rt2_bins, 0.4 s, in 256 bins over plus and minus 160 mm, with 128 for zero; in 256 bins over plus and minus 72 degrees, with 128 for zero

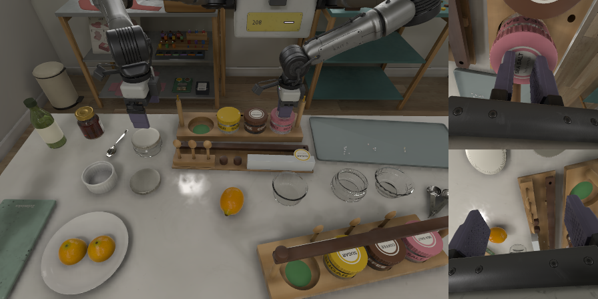R 598 -390 213, 0 0 -100, -100 5 0, 94. L 453 8 95, 0 0 -100, -100 1 0, 22. Base. Camera 1133 -179 646, -68 -1 -74, -1 100 -1

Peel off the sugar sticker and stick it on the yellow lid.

0 128 128 128 128 128 128 0 163 139 169 128 110 128 140 128 128 128
